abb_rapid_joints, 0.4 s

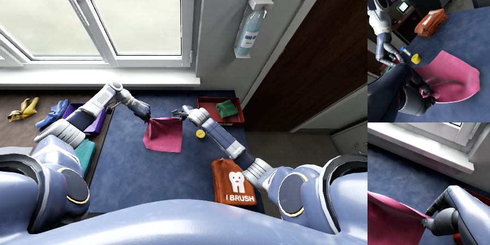R joints 26 22 -68 84 7 -53 52, 503 17 117, 0 35 -94, 100 0 0, 0, tips 14 39 125, 17 52 126, 6 45 63, -10 43 56, -22 42 51. L joints 40 58 -81 44 102 -87 -113, 489 220 117, -3 -9 -100, 37 93 -10, 0, tips 14 -39 124, 17 -52 126, 7 -45 63, -10 -43 56, -22 -42 51. Torso joints 693. Base. Head 0 60. Camera 101 1 777, 49 0 -87, 0 -100 0
T_ROB_R: MoveAbsJ [25.9,22.3,-67.9,84.3,7.0,-53.1,52.4], vmax, fine, tool0;
T_ROB_R: g_MoveTo 0.0;
T_ROB_R: Set_thumb [14.3,38.8,124.9];
T_ROB_R: Set_index [16.6,51.6,125.6];
T_ROB_R: Set_middle [6.4,44.7,62.7];
T_ROB_R: Set_ring [-10.1,42.6,55.6];
T_ROB_R: Set_little [-21.9,41.7,50.6];
T_ROB_L: MoveAbsJ [39.6,58.0,-81.0,43.8,101.9,-87.5,-112.8], vmax, fine, tool0;
T_ROB_L: g_MoveTo 0.0;
T_ROB_L: Set_thumb [13.6,-38.9,123.8];
T_ROB_L: Set_index [16.7,-51.8,125.7];
T_ROB_L: Set_middle [6.5,-45.0,62.6];
T_ROB_L: Set_ring [-9.8,-43.3,55.6];
T_ROB_L: Set_little [-22.0,-42.0,50.8];
Set_torso [693.1];
Set_base [0.0,0.0,0.0];
Set_head [0.1,60.2];

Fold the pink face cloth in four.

T_ROB_R: MoveAbsJ [23.8,24.9,-66.6,81.5,9.0,-52.1,52.7], vmax, fine, tool0;
T_ROB_R: g_MoveTo 0.5;
T_ROB_R: Set_thumb [21.5,83.7,97.2];
T_ROB_R: Set_index [26.7,8.9,95.5];
T_ROB_R: Set_middle [6.4,44.5,63.3];
T_ROB_R: Set_ring [-10.3,42.8,55.3];
T_ROB_R: Set_little [-21.4,41.7,50.5];
T_ROB_L: MoveAbsJ [39.2,57.8,-79.4,42.4,102.0,-85.0,-111.0], vmax, fine, tool0;
T_ROB_L: g_MoveTo 0.1;
T_ROB_L: Set_thumb [21.4,-80.0,99.2];
T_ROB_L: Set_index [26.6,-9.0,95.8];
T_ROB_L: Set_middle [6.6,-44.3,63.2];
T_ROB_L: Set_ring [-9.9,-42.9,55.7];
T_ROB_L: Set_little [-21.4,-41.2,51.5];
Set_base [-0.1,0.1,0.0];
